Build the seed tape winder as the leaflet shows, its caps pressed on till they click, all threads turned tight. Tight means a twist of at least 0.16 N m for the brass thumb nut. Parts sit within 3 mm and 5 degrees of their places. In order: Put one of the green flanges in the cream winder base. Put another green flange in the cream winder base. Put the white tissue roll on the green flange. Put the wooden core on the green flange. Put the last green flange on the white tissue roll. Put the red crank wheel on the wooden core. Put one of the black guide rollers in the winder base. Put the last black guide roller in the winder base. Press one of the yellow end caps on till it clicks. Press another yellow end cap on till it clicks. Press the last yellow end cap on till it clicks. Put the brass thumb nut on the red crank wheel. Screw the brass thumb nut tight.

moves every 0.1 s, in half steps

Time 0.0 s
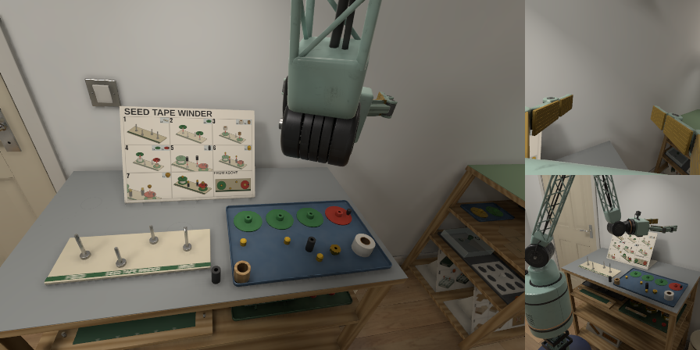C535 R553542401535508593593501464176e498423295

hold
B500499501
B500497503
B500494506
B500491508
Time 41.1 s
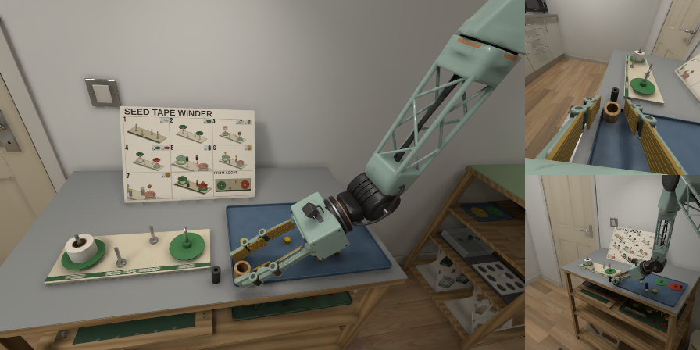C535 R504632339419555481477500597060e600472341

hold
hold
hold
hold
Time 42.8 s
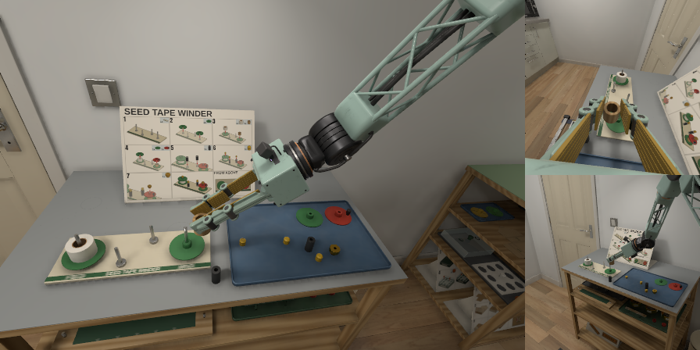C535 R476606353420557482479501598038e606463336

R438514529
R465520515
R487514506500504504500
R497508499
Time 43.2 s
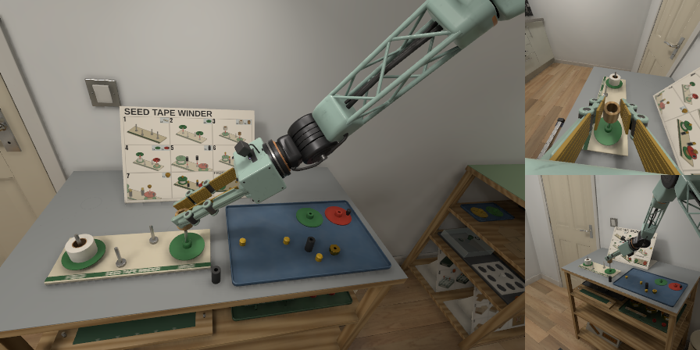C535 R466609357419556484481501598038e601469338

hold
hold
R500500500
hold
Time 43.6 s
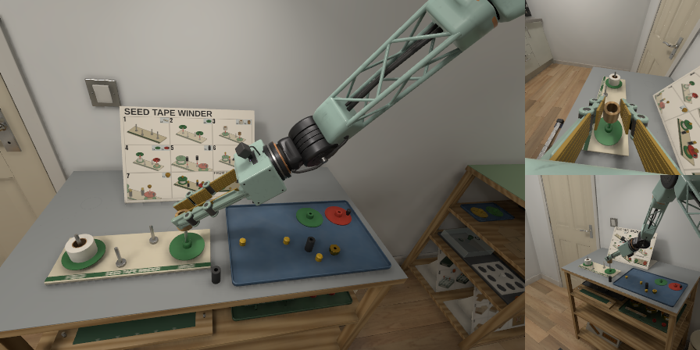C535 R466609357418556485482500598038e601469338

R500508500
R501524502
R501542502
R501556502
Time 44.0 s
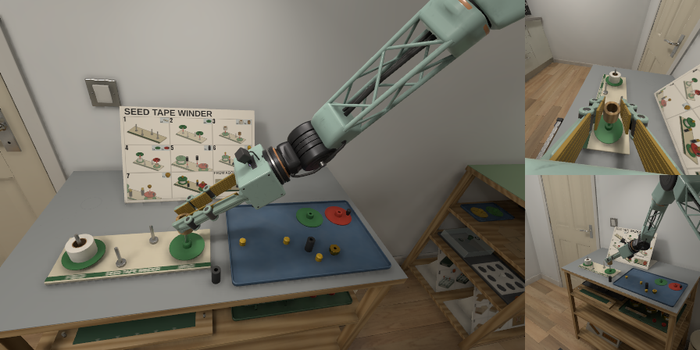C535 R467614357419556485482500598038e599472339

R500552500
R500542500
R502526499
hold
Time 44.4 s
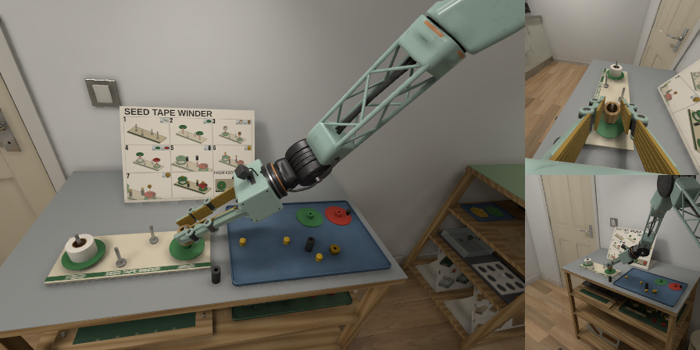C535 R467623357418555485482500598038e595478341

hold
R500500500
hold
R500502500
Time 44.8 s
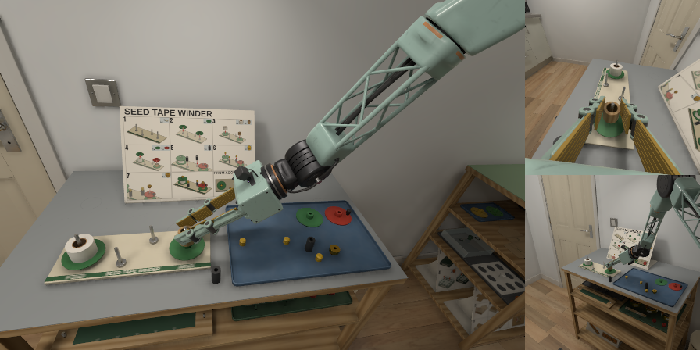C535 R467624357418556485482500598038e595478341

R500506500
R500510500
R500510500
R500510500
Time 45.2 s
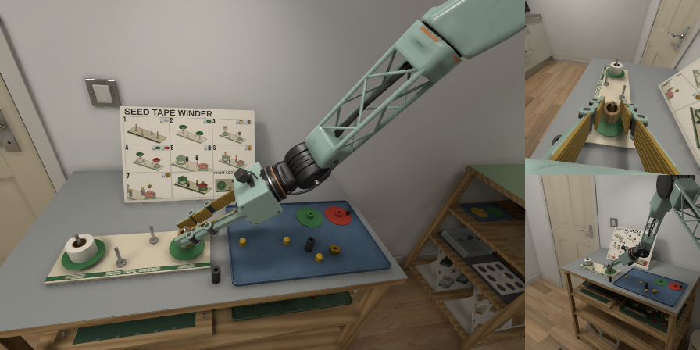C535 R467625357418556485482500598038e594480341

R500510500
R500510500
R500508500
R501506502500500500513
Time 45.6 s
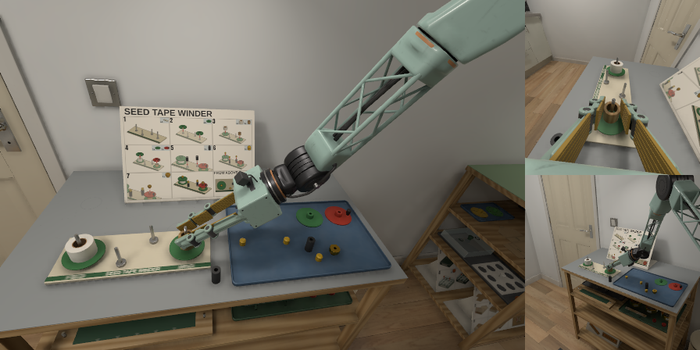C535 R467627357418556485482500598038e593481341

hold
hold
hold
hold
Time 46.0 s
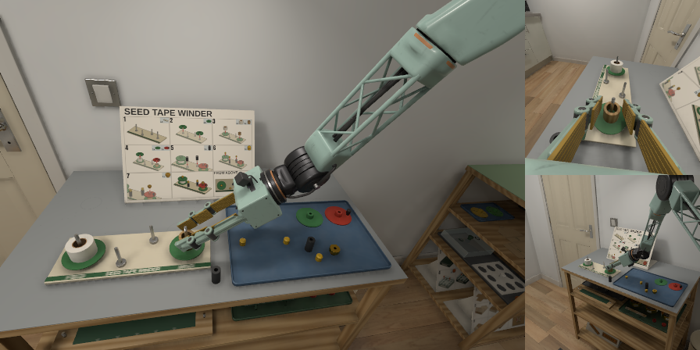C535 R467628357418556485482500598051e593481342

hold
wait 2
R510484501
R524468504
R545456512500502500500
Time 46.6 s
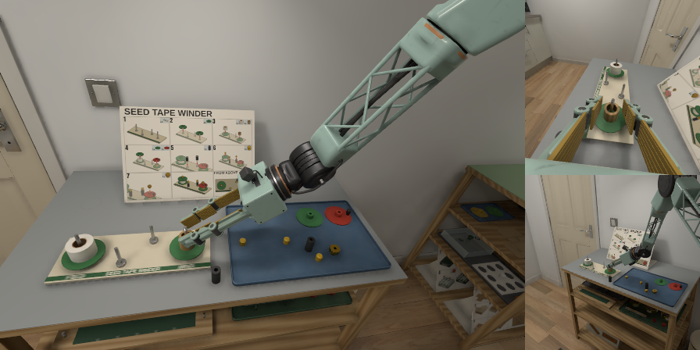C535 R470623358418555485482500598051e596478342

R561462518500502500491
R576474527500502500500
R588490534500504500500
R593500538497506499500
